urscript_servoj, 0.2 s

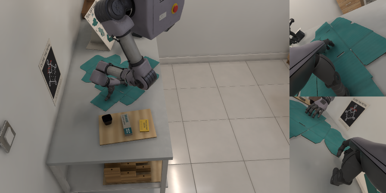R joints 11 14 74 66 -88 -94, 426 -225 40, 2 25 -97, 6 97 25, 21, tips 16 21 108, 23 71 109, 5 44 74, -11 40 66, -27 38 59. L joints -29 -7 109 31 -83 -98, 177 136 -4, 1 1 -100, 0 100 1, 96, tips 15 38 106, 29 -132 104, 5 -134 104, -19 -133 102, -45 -124 83. Torso joints 703. Base. Camera -674 860 1110, 45 -53 -72, -77 -64 -2
servoj([0.1900, 0.2507, 1.2995, 1.1445, -1.5298, -1.6322]) # right
rq_move(198) # right
set_thumb([0.016, 0.021, 0.108]) # right
set_index([0.023, 0.071, 0.109]) # right
set_middle([0.005, 0.044, 0.074]) # right
set_ring([-0.011, 0.040, 0.066]) # right
set_little([-0.027, 0.038, 0.059]) # right
servoj([-0.5084, -0.1226, 1.9043, 0.5365, -1.4478, -1.7117]) # left
rq_move(0) # left
set_thumb([0.015, 0.038, 0.106]) # left
set_index([0.029, -0.132, 0.104]) # left
set_middle([0.005, -0.134, 0.104]) # left
set_ring([-0.019, -0.133, 0.102]) # left
set_little([-0.045, -0.124, 0.083]) # left
set_torso([0.703])
set_base([0.000, 0.000, 0.0000])

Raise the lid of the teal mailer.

servoj([0.2787, 0.2843, 1.0262, 1.2716, -1.5093, -1.8275]) # right
set_ring([-0.011, 0.041, 0.066]) # right
servoj([-0.4994, -0.1345, 1.8787, 0.5024, -1.4474, -1.7303]) # left
set_thumb([0.011, 0.035, 0.108]) # left
set_middle([0.005, -0.122, 0.112]) # left
set_little([-0.045, -0.125, 0.082]) # left
